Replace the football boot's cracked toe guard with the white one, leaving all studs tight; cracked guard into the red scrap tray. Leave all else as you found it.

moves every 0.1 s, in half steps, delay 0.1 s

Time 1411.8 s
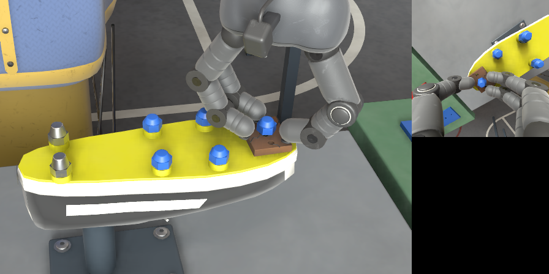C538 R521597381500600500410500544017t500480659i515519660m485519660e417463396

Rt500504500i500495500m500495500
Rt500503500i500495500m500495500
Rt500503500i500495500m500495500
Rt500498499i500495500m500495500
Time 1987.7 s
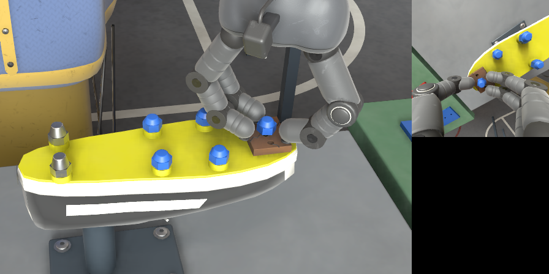C538 R520597381500600500410500543021t500478659i515520660m485521660e416464396

R500498503498504499500
R500498503498508499500t500506500i500496500m500495500
R500498503500506500500i500495500
Rt500506500i500495500m500495500
Rt500504500i500495500m500494500
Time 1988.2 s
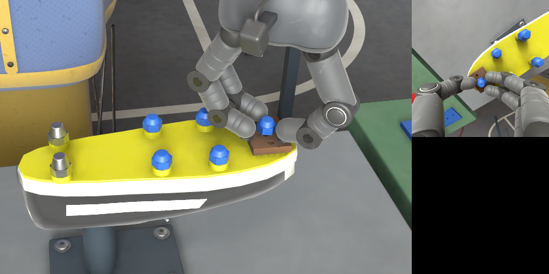C538 R521597381500600500411500546012t500483659i515517660m485517660e416464395

Ri500495500m500495500
Rt500498500i500495500m500494500
Rt500497499i500495499m500494499
Ri500500499m500494499
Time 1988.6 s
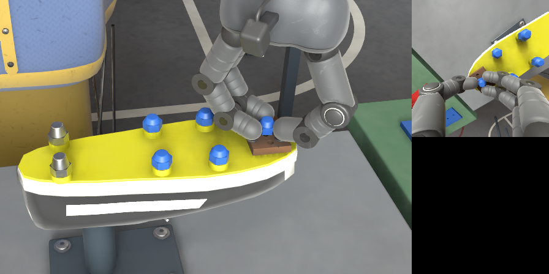C538 R521597381500600500411500546006t500484659i515513661m485513661e416464395

Rt500503499i500499499m500499499
R502498501500496500500t500506498i500498498m500498498
R502498501499494502500t500507497i500496498
Rt500503499i500497499
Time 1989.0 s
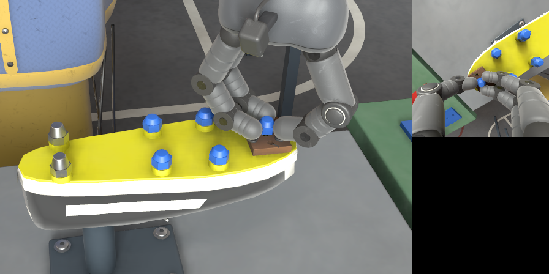C538 R521597381500600500410500544004t500485658i515511660m485511660e417464396

R500498503500498500500t500499500i500499500m500499500
Rt500498500i500501500m500501500
R499498502500498500500t500496500i500503500m500502500
Rt500496500i500504500m500503500
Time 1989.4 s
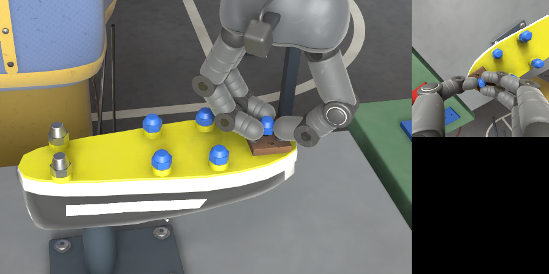C538 R521597381500600500410500543006t500483658i515512660m485511660e417464396

R500498503t500495500i500505500m500505500
Rt500496500i500507500m500510500
Rt500498500m500509500
Rm500505500
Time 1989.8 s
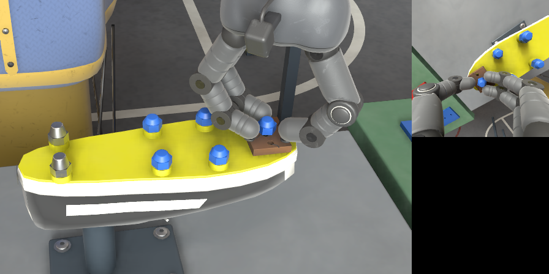C538 R521597381500600500409500543016t500478658i515517660m485516660e417464396

Rm500501500
Rm500499500
hold
R499498502500504500500
R499498502500508500500t500504500i500496500m500496500
Rt500505500i500495500m500495500
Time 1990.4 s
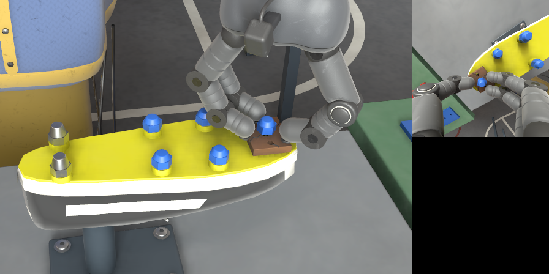C538 R521597381500600500410500543021t500478658i515520660m485521660e417464396

Ri500495500m500495500
Rt500504500i500495500m500495500
Rt500503500i500495500m500495500
R499496502500502500500t500503500i500495500m500495500
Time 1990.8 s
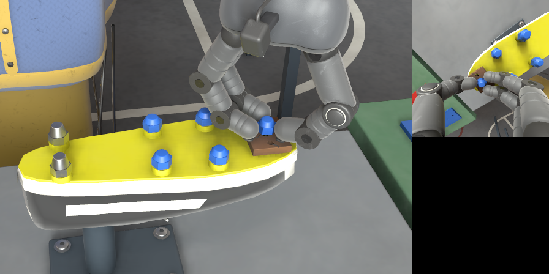C538 R521597381500600500411500546010t500483659i515515660m485515660e417464396

Rt500498500i500495500m500495500
Ri500500499m500494500
Rt500501499i500500499m500499499
R502498501498498499500t500504499i500498499m500498498
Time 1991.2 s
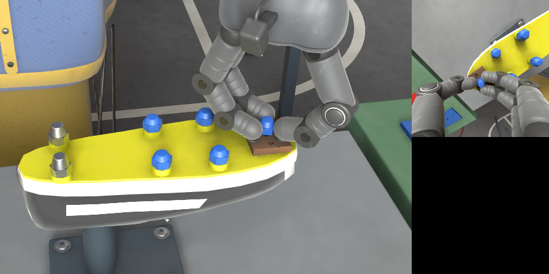C538 R520597381500600500411500546006t500482659i515511660m485510661e416464395

R502498501500496500500t500506498i500496499m500497497
R502498501500494500500t500504498i500497499m500497498
R500498503500494500500t500502499i500498499m500498499
Rt500500499i500500499m500499500
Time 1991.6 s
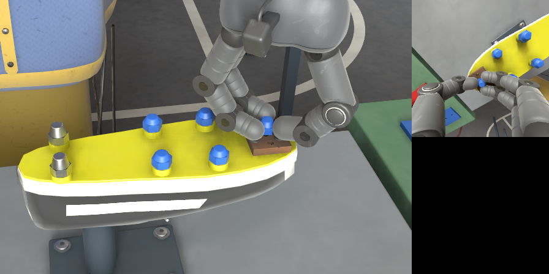C538 R521597381500600500410500543004t500485658i515510660m485511660e416464396

Rt500499500i500501500m500501500
Rt500497500i500503500m500502500
Rt500496500i500504500m500504500
Rt500495500i500505500m500505500
Rt500496500i500509500m500510499
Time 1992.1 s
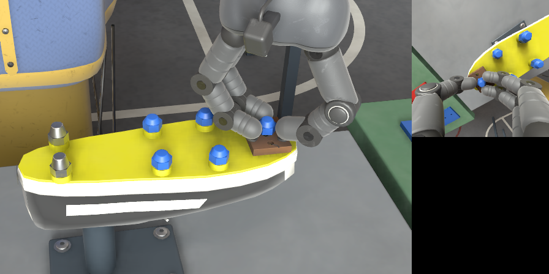C538 R521597381500600500410500543012t500480658i515515660m485515661e416464396

Ri500506500m500507499
Rm500504500
hold
hold
R500498500500504500500
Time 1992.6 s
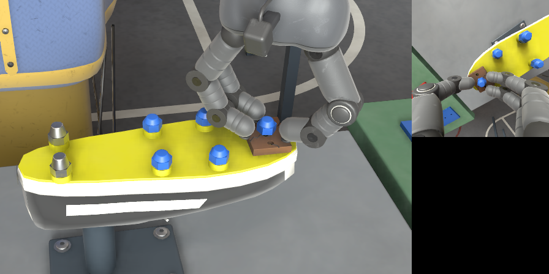C538 R521597381500600500410500543021t500478658i515520660m485521660e416464396

R500498500500506500500t500506500i500496500m500496500
R499498502500506500500m500495500
Rt500506500i500495500m500495500
Ri500495500m500495500
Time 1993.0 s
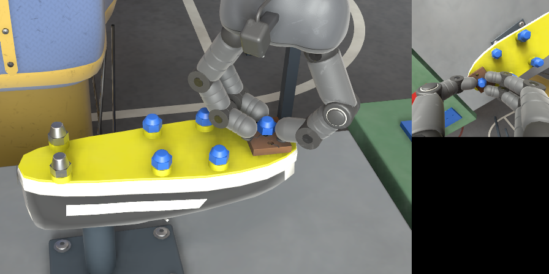C538 R521597381500600500411500546012t500483658i515517660m485518660e416464395

Rt500503500i500495500m500495500
Rt500498500i500495500m500495500
Rt500497500i500495501m500495500
Ri500495500m500494499
R502498501500498500500t500501500i500500499m500499499
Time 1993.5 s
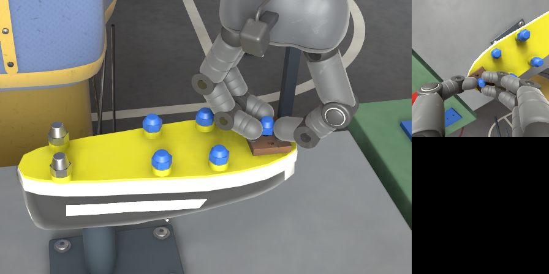C538 R520597381500600500411500546007t500483659i515511660m485512661e416464395

R502498501500496500500t500503499i500500499m500498499e505498507
R502498501500496500500t500505498i500498498m500497498
R502498501500496500500t500505497m500496497
R502498501500496500500t500502498i500500499m500499498
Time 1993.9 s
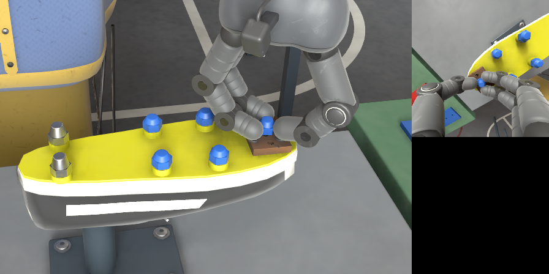C538 R520597381500600500410500544005t500484658i515511660m485511661e417464396

Rt500497500i500506500m500505499
Rt500494501i500509500m500509500
R499498502t500493501i500509500m500509500
Rt500496501
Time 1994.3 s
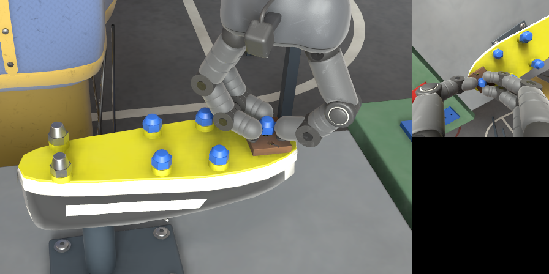C538 R521597381500600500410500543011t500482658i515515660m485515660e417463397

Rm500502500
hold
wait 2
R500498503498504499500
R500498503498508499500t500505499i500496500m500496500
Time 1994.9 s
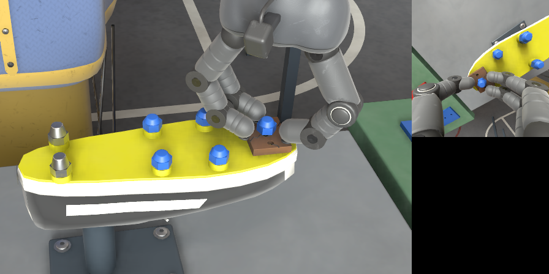C538 R521597380500600500410500543021t500478659i515521660m485521660e417463397

R499498502500506500500t500506499m500495500
Rt500505500i500495500
Rt500503500i500495500m500495500
Rt500503500i500495500m500495500
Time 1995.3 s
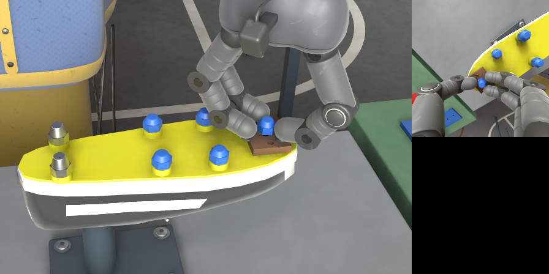C538 R521597380500600500411500546012t500483658i515517660m485517660e416464396

Rt500503500i500495500m500495500
Rt500498500i500495500m500495500
Ri500495500m500495500
R500498503500498500500i500501500m500494499
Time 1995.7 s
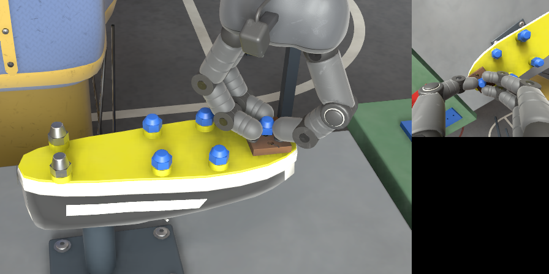C538 R521597380500600500411500546006t500484659i515511660m485513661e416464396

R500498503500496500500t500502500i500500499m500499499
R502498501500496500500t500504499i500499499m500498498
R502498501500496500500t500505498i500497499m500498498
Rt500501498i500500499m500500498
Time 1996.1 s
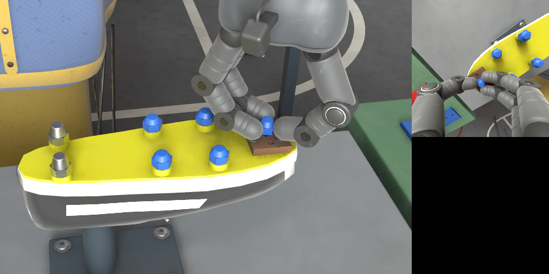C538 R521597381500600500410500544005t500484659i515511660m485512661e416464396

R499498502500498500500t500496500i500505500m500505499
Rt500494501i500509501m500508500
Rt500494501i500509501m500508501
Rm500506500
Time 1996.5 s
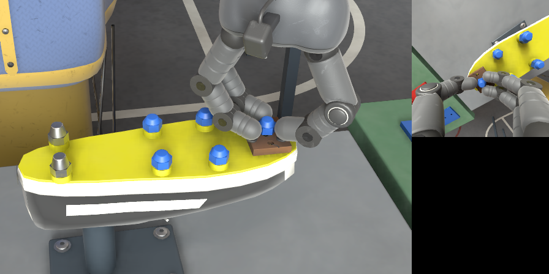C538 R521597381500600500410500543012t500481658i515515660m485515660e416464396

Ri500502500m500502500
R500498503
hold
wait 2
R500498503500504500500
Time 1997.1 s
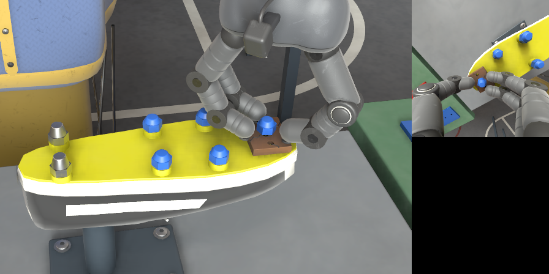C538 R521597381500600500410500543021t500478659i515521660m485520660e416464396

R500498503500508500500t500506500i500495500m500496500
Rm500495500
Rt500506500i500494500m500495500
R500498503499502502500t500504500i500494500m500495500
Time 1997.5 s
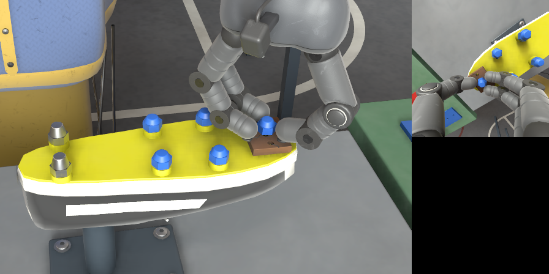C538 R521597381500600500411500546011t500483659i515516660m485516660e416464396

Rt500503500i500494500m500495500
Rt500498500i500494500m500495500
R499498502i500494499m500495500
Rt500501499i500498499m500499500
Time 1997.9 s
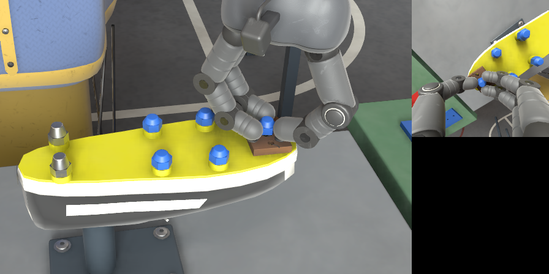C538 R521597381499600500412500547006t500484659i515512661m485512660e417464396

R500498503498498499500t500504498i500498498m500499498
R502498501500494500500t500506497i500497497m500498497
R500498503500494500500t500504498i500497498m500498498
R500498503500494500500t500502499i500498499m500499499
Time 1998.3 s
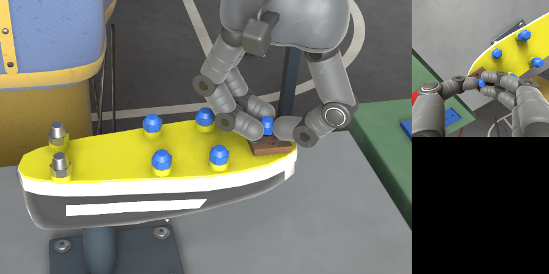C538 R521597381500600500410500545004t500485658i515511660m485511659e417464396

Rt500501500i500499500m500499500
Rt500499500i500501500m500501500
Rt500497500i500502500m500502500
Rt500496500i500504500m500504500
Rt500495500i500505500m500505500
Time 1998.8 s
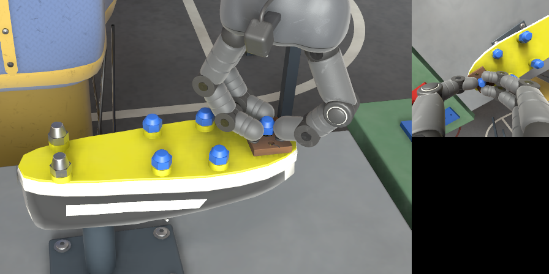C538 R521597381500600500410500543006t500483658i515512660m485512660e417463397

Rt500495500i500510500m500508500
Rt500497500i500508500m500506500
Rt500499500i500504500
hold
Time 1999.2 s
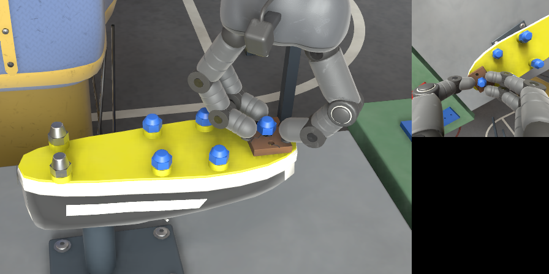C538 R521597381500600500410500543020t500478658i515521660m485520660e417463397

hold
R499498502500502500500
R499498502500504500500t500506500i500495499m500496500
hold
Rt500505500i500495500m500495500
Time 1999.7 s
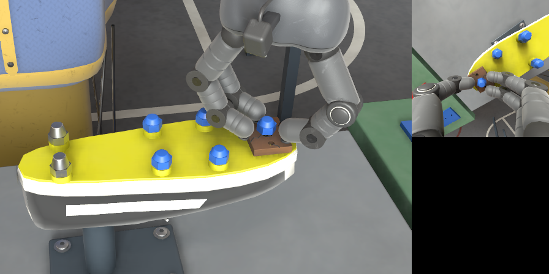C538 R521597381500600500410500544019t500479659i515520660m485520660e417464396

Rt500503500i500495500m500495500
Rt500503500i500495500m500495500
Rt500498500i500495500m500495500
Ri500495500m500495500
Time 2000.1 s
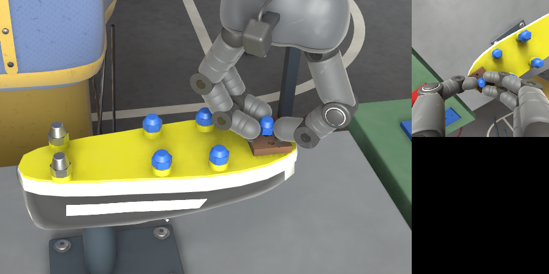C538 R521597381500600500410500544007t500484659i515514660m485514660e417464396

Ri500501500m500495500
Ri500501500m500495500
R502498501500498500500t500502499i500499499m500499499
Rt500504498i500496499m500498498
